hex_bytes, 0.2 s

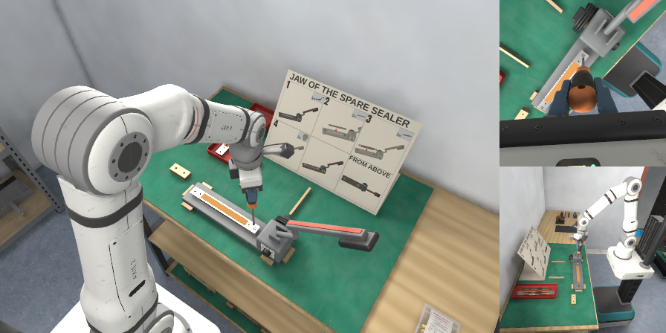R -18 745 518, 3 100 1, 12 0 -99, 31. Base. Camera 978, -2 78 62, 100 3 0

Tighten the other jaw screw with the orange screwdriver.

7FD80186B7EA7FEA3CCD1800800800
